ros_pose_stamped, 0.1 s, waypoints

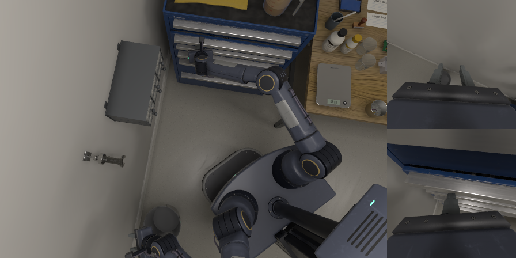R 772 -171 80, 61 -34 -71, -49 -87 0, 0. L 217 537 282, 27 58 -77, 91 -42 1, 40. Camera 291 194 1352, 13 -8 -99, -58 -81 -1
right_pose: {position: {x: 0.7724, y: -0.1710, z: 0.0799}, orientation: {x: 0.895, y: -0.236, z: 0.367, w: 0.096}}
right_gripper: {position: 0.0000}
left_pose: {position: {x: 0.2166, y: 0.5370, z: 0.2817}, orientation: {x: -0.791, y: -0.507, z: -0.290, w: 0.182}}
left_gripper: {position: 0.0403}

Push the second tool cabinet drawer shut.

right_pose: {position: {x: 0.7866, y: -0.1847, z: 0.0803}, orientation: {x: 0.893, y: -0.235, z: 0.371, w: 0.098}}
left_pose: {position: {x: 0.2172, y: 0.5369, z: 0.2818}, orientation: {x: -0.791, y: -0.505, z: -0.292, w: 0.184}}
